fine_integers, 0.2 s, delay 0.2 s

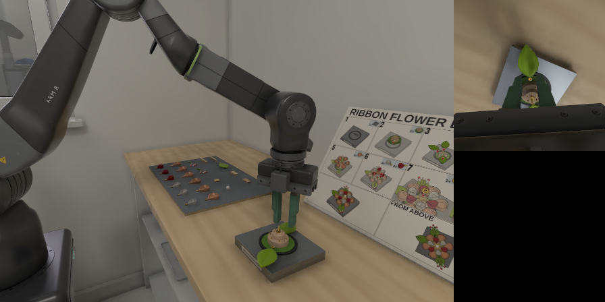R 585 -218 60, 0 0 -100, 47 -88 0, 22. Base. Camera 247 -601 346, 45 85 -27, 88 -47 -1
58542,-21824,5962,30468,7593,7,2228,0,0,0

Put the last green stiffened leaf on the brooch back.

59940,-15179,8559,31205,3603,-16,5144,-8,-12,0
